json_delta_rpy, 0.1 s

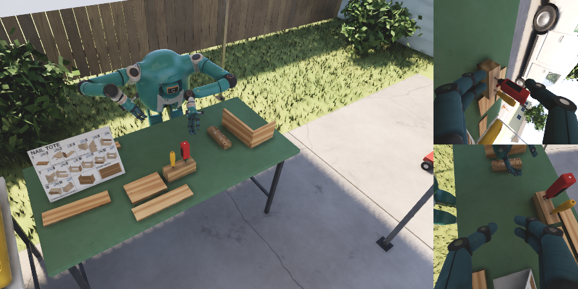R 466 -275 299, 10 60 -79, 100 -5 9, 28, tips 0 -23 146, 12 22 147, -12 22 147. L 583 8 187, 83 -16 -53, 55 16 82, 65, tips 0 42 145, 12 -41 147, -12 -41 147. Base. Camera 1858 -517 1359, -65 34 -68, 43 90 5

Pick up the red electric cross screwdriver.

{"left": {"position": {"x": 2.8, "y": -5.5, "z": -1.2}, "rotation": {"roll": 3.7, "pitch": -1.1, "yaw": -1.3}}}
